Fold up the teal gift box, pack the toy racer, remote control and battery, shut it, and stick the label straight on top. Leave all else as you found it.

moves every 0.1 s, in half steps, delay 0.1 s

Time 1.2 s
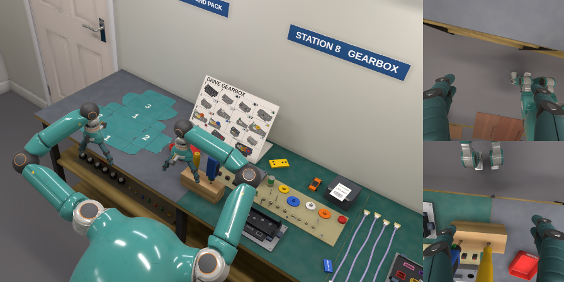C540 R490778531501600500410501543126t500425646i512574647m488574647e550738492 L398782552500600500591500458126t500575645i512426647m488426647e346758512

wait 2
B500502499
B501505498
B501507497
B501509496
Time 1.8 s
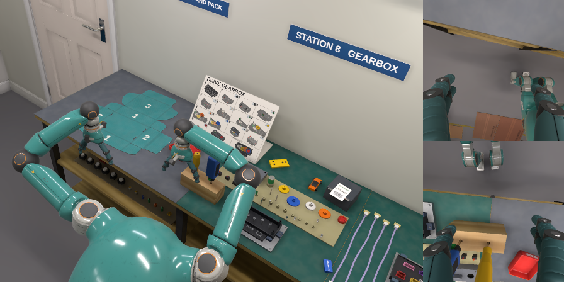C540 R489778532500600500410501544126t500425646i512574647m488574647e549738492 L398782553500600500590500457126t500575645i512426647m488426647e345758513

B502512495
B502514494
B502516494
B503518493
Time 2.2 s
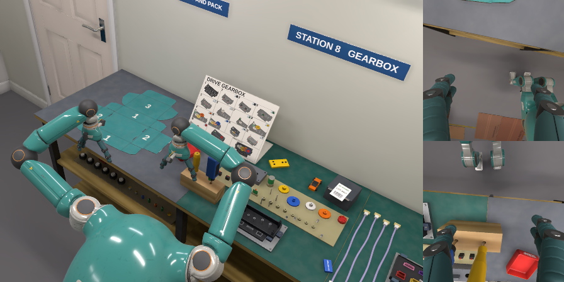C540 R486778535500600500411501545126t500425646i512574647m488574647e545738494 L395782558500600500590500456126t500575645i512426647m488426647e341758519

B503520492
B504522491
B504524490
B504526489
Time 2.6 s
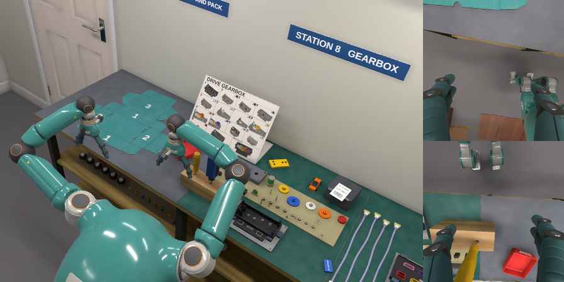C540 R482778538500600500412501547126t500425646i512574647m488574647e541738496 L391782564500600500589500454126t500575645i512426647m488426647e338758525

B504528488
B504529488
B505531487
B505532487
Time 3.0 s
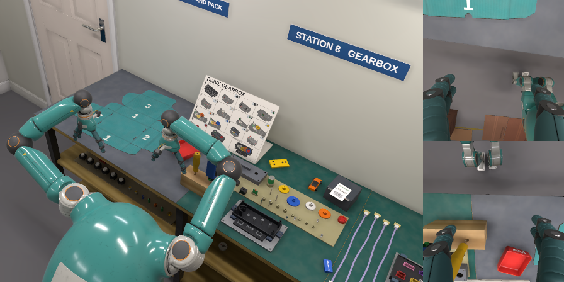C540 R475778545500600500414501551126t500425646i512574647m488574647e531738501 L385782574500600500587500450126t500575645i512426647m488426647e330758538

B505534486
B506535485
B506536485
B506537485
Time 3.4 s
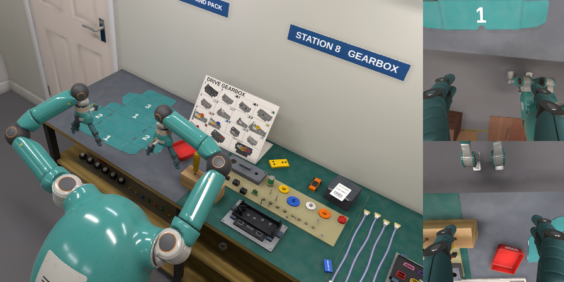C540 R468778553500600500416501554126t500425646i512574647m488574647e522738507 L379782586500600500584500446126t500575645i512426647m488426647e322758553

B506538484
B506539484
B506539484
B506540483
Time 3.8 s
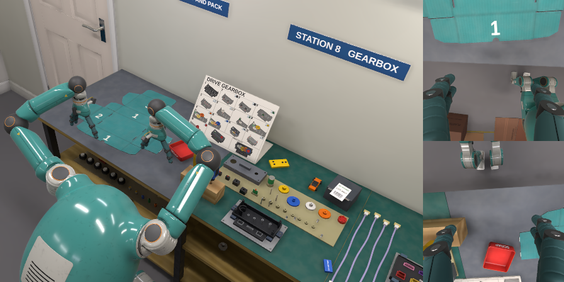C540 R461778561500600500418501558126t500425646i512574647m488574647e514738512 L374782597500600500582500443126t500575645i512426647m488426647e316758565

B507541483
B507541483
B507540483
B506541483
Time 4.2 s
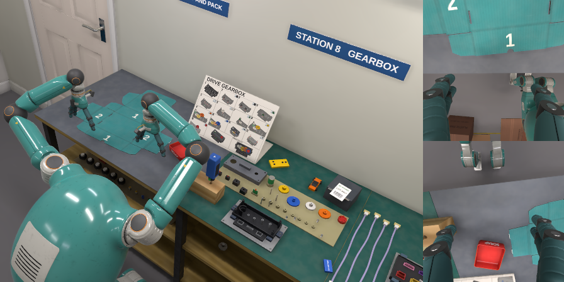C540 R452778572500600500422501563126t500425646i512574647m488574647e502738521 L368782614500600500579500438126t500575645i512426647m488426647e308758586

B506541483
B506541483
B507540483
B507539484
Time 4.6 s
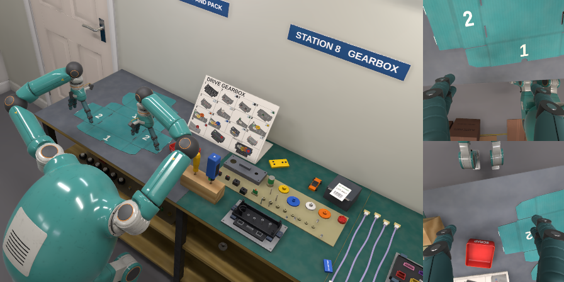C540 R446778581500600500425501566126t500425646i512574647m488574647e494738526 L363782626500600500576500435126t500575645i512426647m488426647e303758599

B506539484
B506538484
B506538484
B506537485
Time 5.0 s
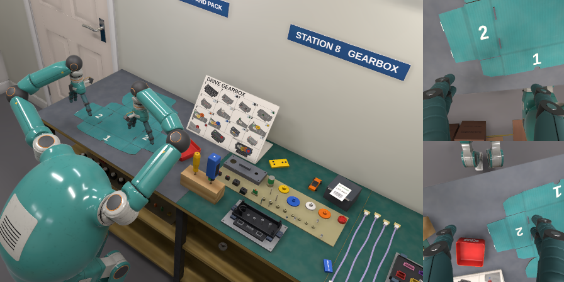C540 R439778593500600500429501570126t500425646i512574647m488574647e483738536 L359782642500600500572500431126t500575645i512426647m488426647e296758621

B505535486
B505534486
B505533486
B505531487
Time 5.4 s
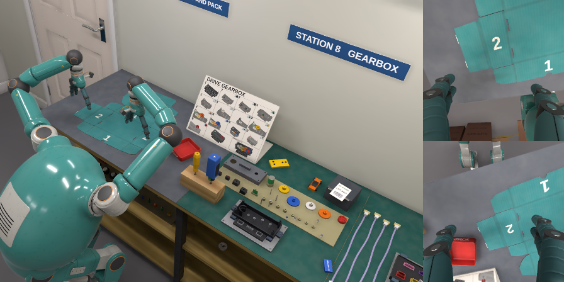C540 R434778601500600500431501573126t500425646i512574647m488574647e477738542 L356782653500600500570500428126t500575645i512426647m488426647e293758632

B505530487
B505528488
B504526489
B504524490
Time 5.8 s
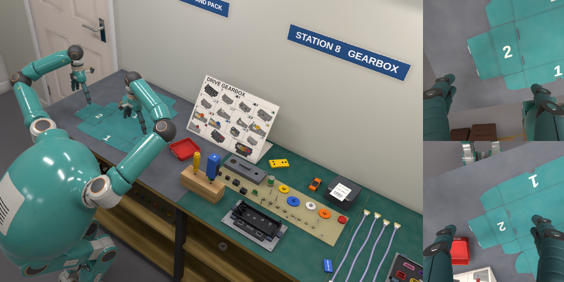C540 R430778609500600500434501575126t500425646i512574647m488574647e471738549 L354782664500600500567500426126t500575645i512426647m488426647e290758646

B503523491
B503521492
B503519492
B503517493
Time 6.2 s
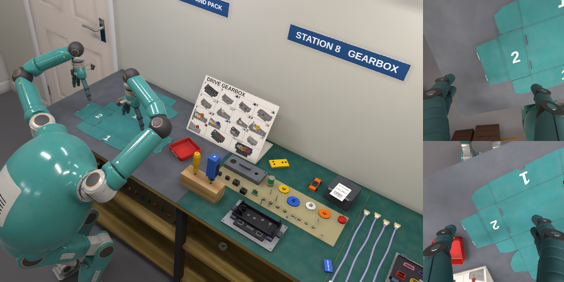C540 R427778615500600500436501577126t500425646i512574647m488574647e466738554 L352782672500600500565500424126t500575645i512426647m488426647e288758656

B502514494
B502512495
B501510496
B501508497
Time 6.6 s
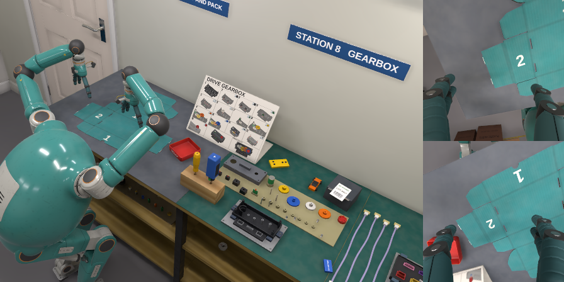C540 R425778619500600499437501578126t500425646i512574647m488574647e463738558 L352782678500600500563500423126t500575645i512426647m488426647e287758664

B501505498
B501503498
hold
hold
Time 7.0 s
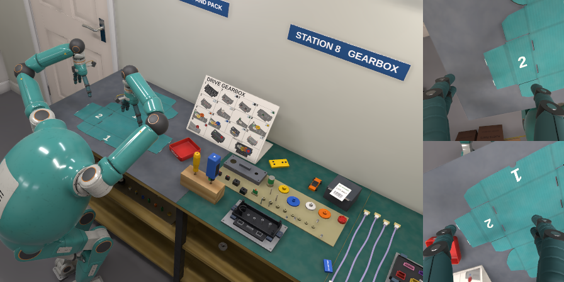C540 R425778620500600499438501578126t500425646i512574647m488574647e462738559 L352782679500600500563500422126t500575645i512426647m488426647e287758666

hold
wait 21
L500500503500500497500
L501502504
L501502504500500497500
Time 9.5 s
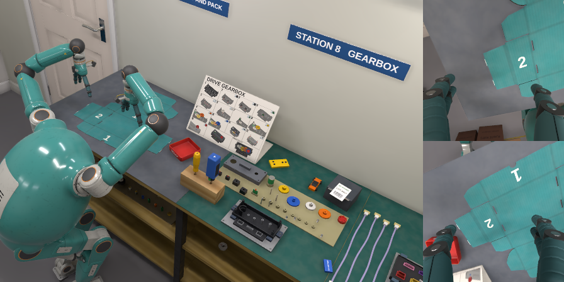C540 R425778620500600500438501578126t500425646i512574647m488574647e462738559 L352782679500600500563500422126t500575645i512426647m488426647e287758666

L503502506501500496500e499508501
L503502509501498496500e499508501
L503504509501498496500e499508501
L503504509500500494500e494510500
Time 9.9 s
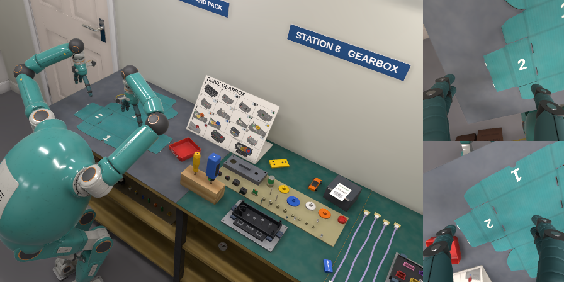C540 R425778620500600499438501578126t500425646i512574647m488574647e462738559 L352782681503600500563498422126t500575645i512426647m488426647e286759666

L504504510502500493500e494510500
L505504511502500493500e494510500
L505506511503500492500e494512500
L507506513502500490500e494514500
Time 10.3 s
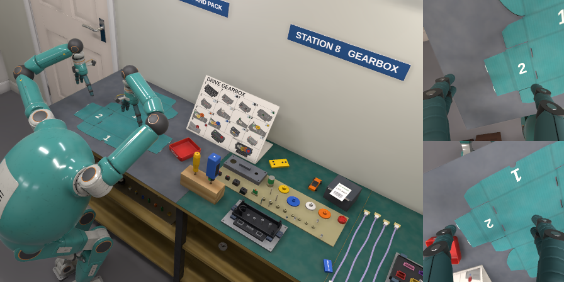C540 R425778620500600500438501578126t500425646i512574647m488574647e462738559 L354783683508600501563496423126t500575645i512426647m488426647e285761666

L508506514502500490500e496514501
L507506516502500490500e497518503
L508508517502500490500e497518503
L511510517503500489500e497518503
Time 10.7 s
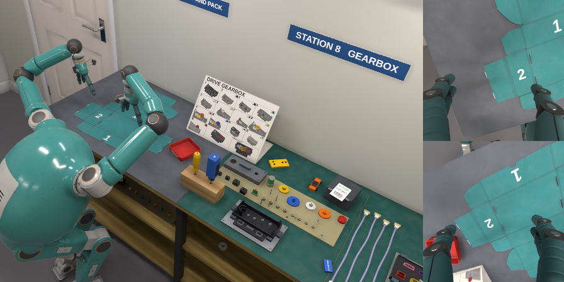C540 R425778620500600500438501578126t500425646i512574647m488574647e462738559 L355784686515599502563492423126t500575645i512426647m488426647e284764666

L514508517503500489500e499520504
L514510517502502487500e499522504
L517510520502502487500e500524506
L517510520502502487500e501528507
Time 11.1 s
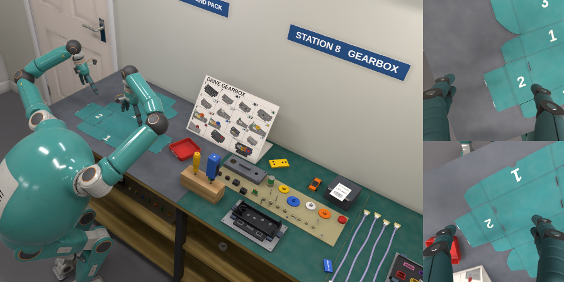C540 R425778620500600500438501578126t500425646i512574647m488574647e462738559 L358787690523597503562488422126t500575645i512426647m488426647e284768667

L519512520503502486500e504526507
L522512520503502486500e504526507
L526512522503504486500e510524510
L531510520503504486500e511528512
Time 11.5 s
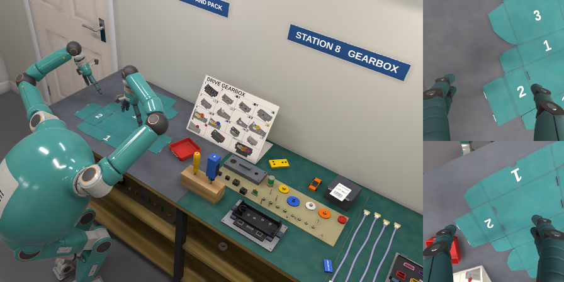C540 R425778620500600500438501578126t500425646i512574647m488574647e462738559 L363789695534594505559483421126t500575645i512426647m488426647e285775669

L532512519503504486500e511530512
L538512519503506486500e517530514
L542510518503508486500e517530514
L544510516505506485500e521528516
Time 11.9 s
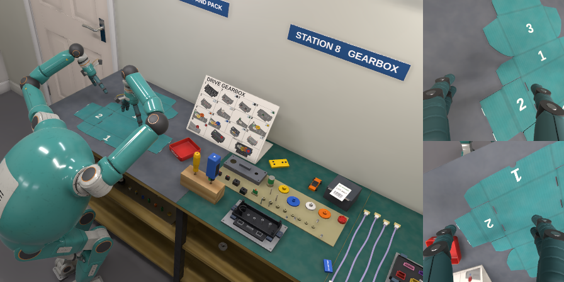C540 R425778620500600500438501578126t500425646i512574647m488574647e462738559 L371792699543590505553479418126t500575645i512426647m488426647e289781672

Re500502500 L548508515505508485500e522526515
L552506514505508485500e529526516
L556502512506510486500e529520516
L558502508506510486500e534524518
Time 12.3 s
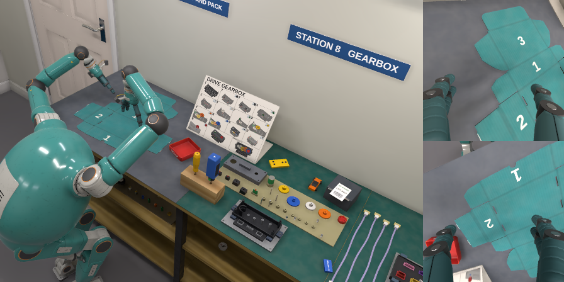C540 R425778620500600500438501578126t500425646i512574647m488574647e462738559 L382793702553584505545476414126t500575645i512426647m488426647e295786675

L562498507507512485500e536520518
L566496503509512486500e539514518
L569490500510512487500e546510519
L571490496510512487500e545510518
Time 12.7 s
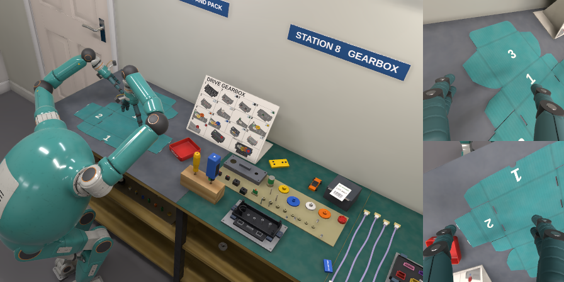C540 R425778620500600500438501578126t500425646i512574647m488574647e462738559 L394793703561579504537477410126t500575645i512426647m488426647e301788678

L572486494510514487500e546508516
L572482491512514489500e549500516
L574480487513516490500
L570482483513516493500
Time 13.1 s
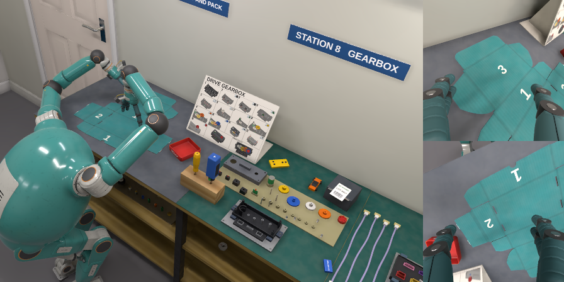C540 R425778620500600500438501578126t500425646i512574647m488574647e462738559 L410790702568574503526481405126t500575645i512426647m488426647e312789682

L563482481513516496500e548484512
L556488480514518500500e542476509
L544496480514520506500e541470508
L533502482512520513500e539468506
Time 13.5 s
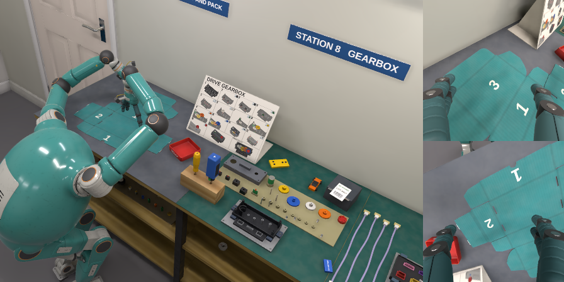C540 R425778620500600499438501578126t500425646i512574647m488574647e462738559 L424787697569572502513490401126t500575645i512426647m488426647e322786684

L520510486511520520500e531464503
L509512489511520523500e530462502
L497512491511520526500e525462500
L490512496509520527500e521458499
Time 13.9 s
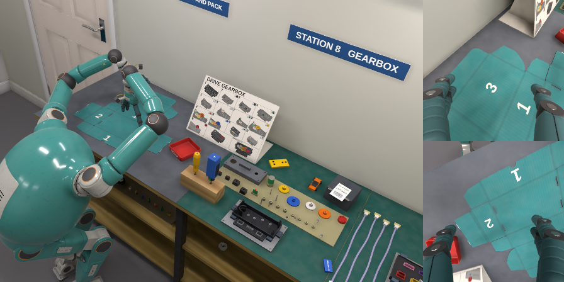C540 R425778620500600499438501578126t500425646i512574647m488574647e462738559 L428789694557582498496501400126t500575645i512426647m488426647e331776685

Re500498500 L486508500508518526500e517456497
Re501500499 L482504501508516526500e514460495
L476502504507516524500e511464495
L473498507505516523500e507460493
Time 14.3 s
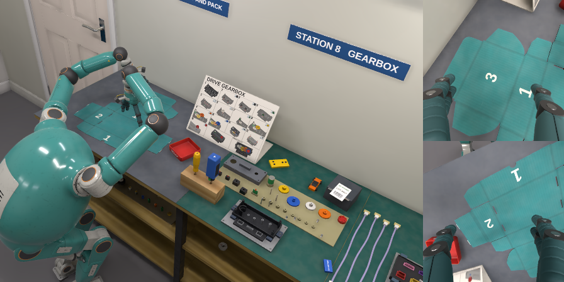C540 R425778620500600499438501578126t500425646i512574647m488574647e462738559 L425790693542591497484505401126t500575645i512426647m488426647e334769685

L472494508505514523500e506460492
L469492508504512521500e503464492
L466490511502510520500e504470493
L466486511502510520500e503470492
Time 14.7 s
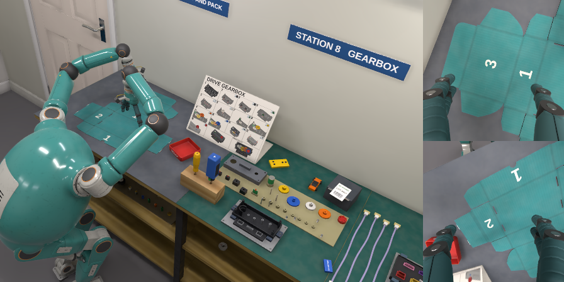C540 R425778620500600499438501578126t500425646i512574647m488574647e462738559 L418789695525597497471504404126t500575645i512426647m488426647e335760683

L466486511503510517500e500470492
L464484509501508516500e496468490
L463484511501506516500e496470490
L464482509500506514500e496472490
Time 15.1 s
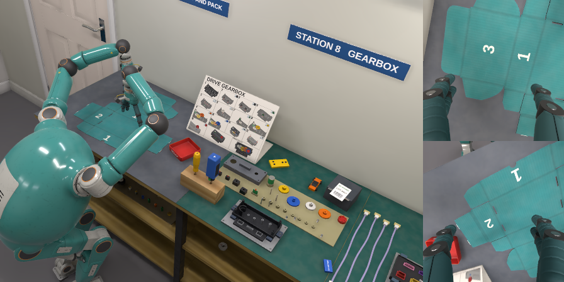C540 R425778620500600500438501578126t500425646i512574647m488574647e462738559 L411786697514599497466502406126t500575645i512426647m488426647e335755681

L464482509498506513500e495476491
L464484509498506513500e495478491
L466484508497504511500e495478491
L469484505498504510500e495480491
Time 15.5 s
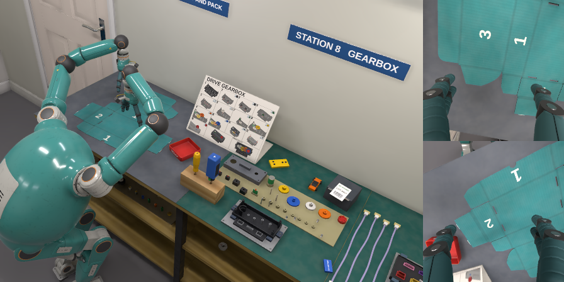C540 R425778620500600500438501578126t500425646i512574647m488574647e462738559 L403783700504600496461498408126t500575645i512426647m488426647e334749679

L472484505497504508500e492484491
L472484505497504508500e493486493
L474486505498502507500e493486493
L476488504497502506500e494488494
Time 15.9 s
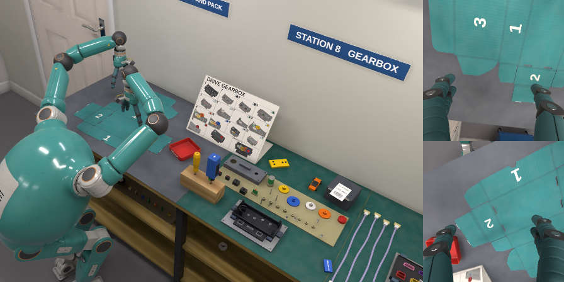C540 R425778620500600500438501578126t500425646i512574647m488574647e462738559 L396779701498600494459493409126t500575645i512426647m488426647e332746678

L477488502499502504500e493490496
L480490502499502504500e493490496
L483492503499500504500e496492496
L486494503497500503500e497494497
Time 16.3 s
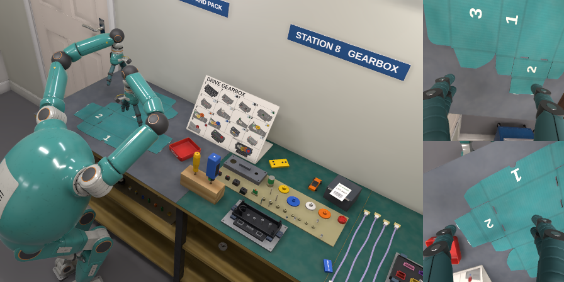C540 R425778620500600500438501578126t500425646i512574647m488574647e462738559 L391777701494600492458491410126t500575645i512426647m488426647e330743677

L490496501e497496497
L493496501
hold
L497498500
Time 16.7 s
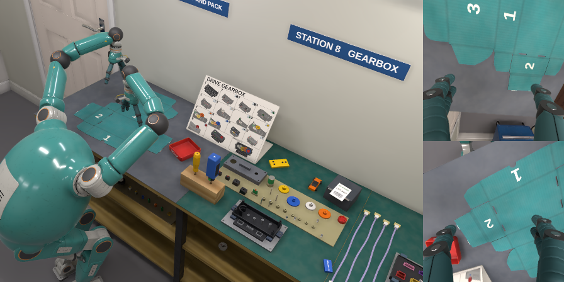C540 R425779620500600499438501578126t500425646i512574647m488574647e462738559 L389776702493599491458489410126t500575645i512426647m488426647e330742676

hold
hold
R496510499504482507500t500501500i500499500m500499500 L517524514t500498500i500502500m500502500
R494520497511464514500t500510500i500490500m500490500 L531550529500500503500t500490500i500510500m500510500e531520512
